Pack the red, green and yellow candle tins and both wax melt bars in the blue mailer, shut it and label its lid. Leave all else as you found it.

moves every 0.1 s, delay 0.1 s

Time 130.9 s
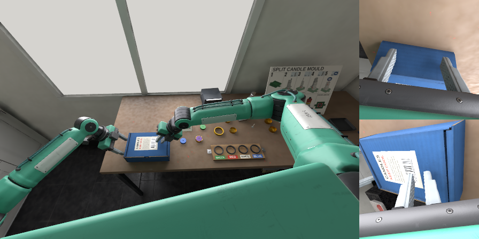C552 R473658336447584498584553502016e594592334 L428669334545589502497500600072e362617249 E488552

R481506498
R488505498
R494504498
R495503498
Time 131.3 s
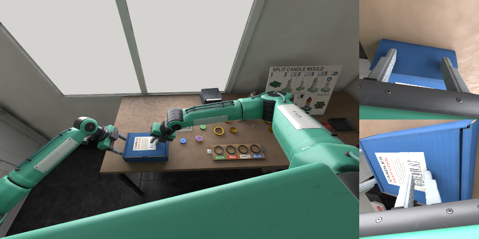C552 R466660336447585499585553502017e587595336 L427669334545589502497500600072e362616249 E488552

R492502498
R487502498
R479502498
R473503497
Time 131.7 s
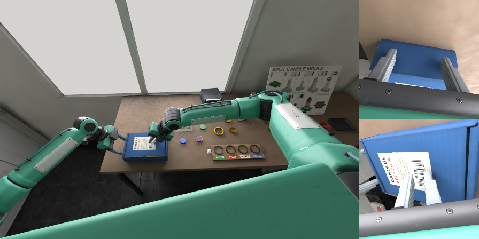C552 R463659336447585499585553502017e584595337 L427669334544590502497500600072e362616249 E488552

R471502497
R470502497
R470502497
R470501497
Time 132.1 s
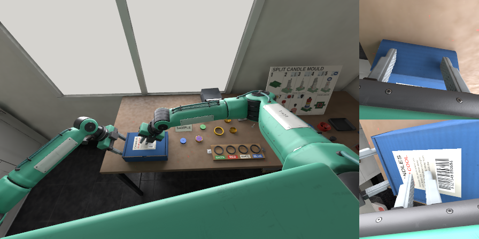C552 R452659335447585499585553502017e574596338 L427669334545589502497500600072e362616249 E488552

R472501498
R475501498
R482500498
R487501499
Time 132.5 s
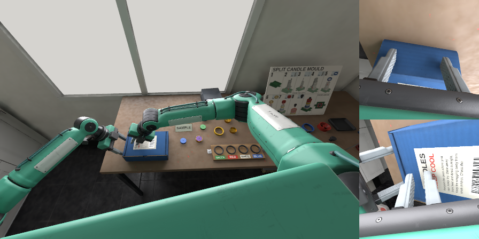C552 R441659335447585499585553502016e563598338 L428669334545589502497500600072e362616249 E488552

hold
R499500499
hold
hold
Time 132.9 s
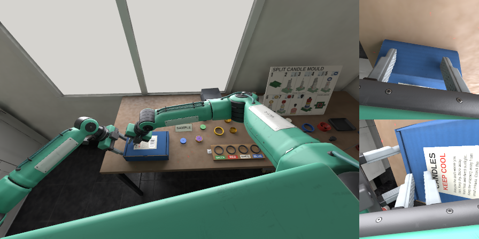C552 R439659335447585499585553502017e560598338 L428669334545589502497500600072e362617249 E488552

R504491500 L497492499
R509482499500500500506 L493484498
R520470498 L488472496
R531464494500499500520 L484463492500500500504
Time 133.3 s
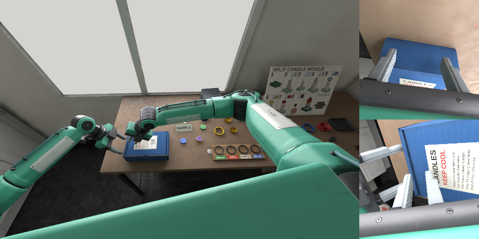C552 R441655334447585498585553502023e562597339 L426665333545589502497500600072e362615248 E488552

R541467490 L480459485
R547474487500500500517 L478461479500500500504
R550478485 L478465477
R550479485500500500516 L481469479
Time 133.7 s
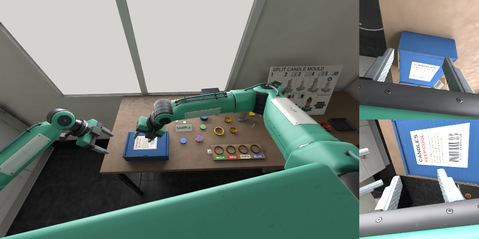C552 R459642330447585499585553503058e578590340 L416648327545589502497499600079e353606242 E488552

R547480485 L486477484
R544481487499500500506 L491485489
R534486490 L496493494
R523491493
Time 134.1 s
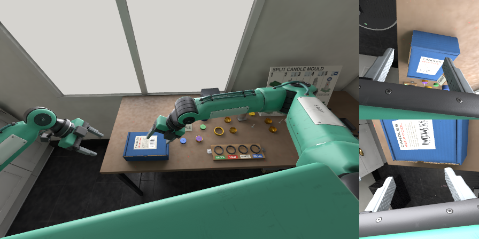C552 R478634325446584499584554502080e598584336 L411640321545589502497499600079e348598235 E488552

R511496496
hold
hold
R501499499 L501499499
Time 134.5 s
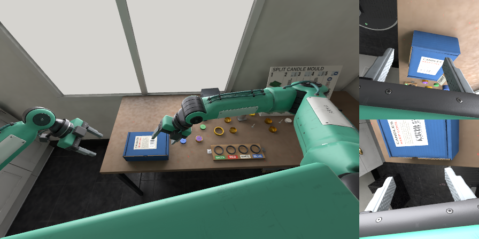C552 R482632324447585498585553502080e604582333 L410640321545589502497500600079e348598235 E488552

hold
L502498499
hold
hold
hold
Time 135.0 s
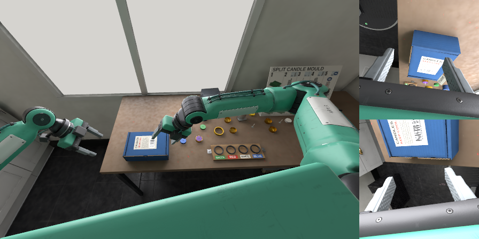C552 R482632323447585498585553502080e604582334 L411639321545589502497500600079e348598235 E488552

hold
hold
hold
hold
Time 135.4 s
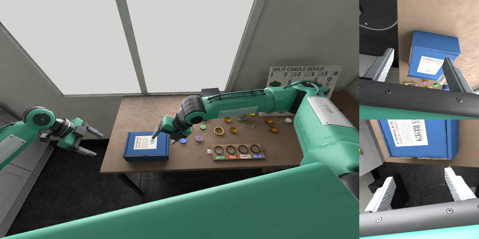C552 R482632324447585498585553502080e604582334 L411639321545589502497500600079e348598235 E488552

hold
hold
hold
hold
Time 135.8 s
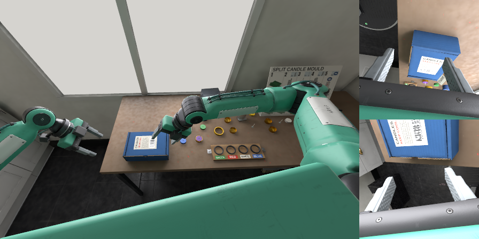C552 R482632324447585498585553502080e604582334 L411639321545589502497500600079e348598235 E488552

done
